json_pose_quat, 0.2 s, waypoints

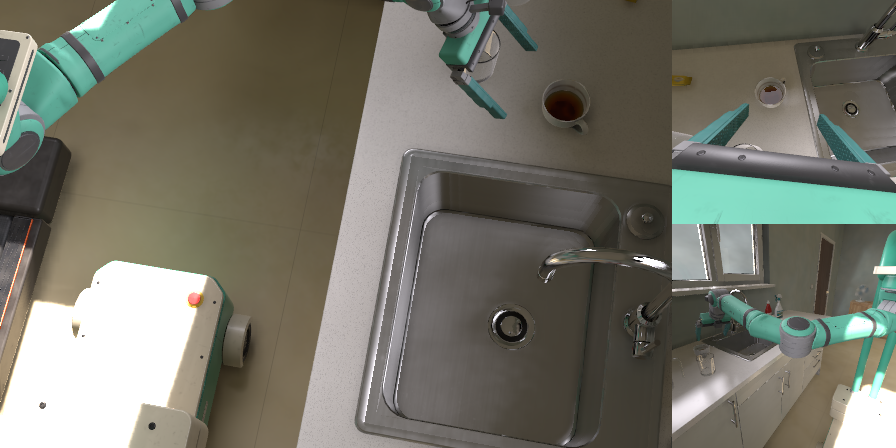R 360 -800 1066, -11 -59 -80, -96 26 -6, 128. Camera -446 -751 2585, 31 13 -94, 19 -98 -7
{"arm": {"position": [0.360, -0.800, 1.066], "rotation": [0.234, 0.569, -0.759, 0.212], "gripper": 0.128}}

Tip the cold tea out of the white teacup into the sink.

{"arm": {"position": [0.378, -0.839, 1.041], "rotation": [0.244, 0.625, -0.706, 0.229]}}
